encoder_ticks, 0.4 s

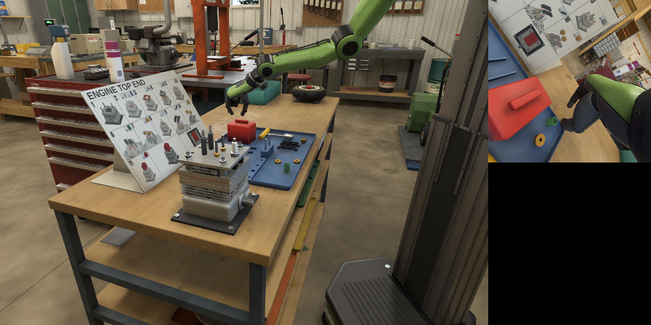R joints 17 24 60 -41 10, 552 -449 913, -3 -30 -95, 97 -25 5, 15, tips 15 25 124, 16 65 124, 6 43 74, -10 40 66. Torso joints 924. Base. Camera 724 738 1240, -15 -90 -42, -99 17 -1
2240,2324,2728,1582,2159,15,15,25,124,16,65,124,6,43,74,-10,40,66,924,0,0,2048

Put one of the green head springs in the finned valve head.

2267,2321,2607,1686,2130,14,15,25,125,15,69,126,6,43,75,-10,40,66,924,0,0,2048
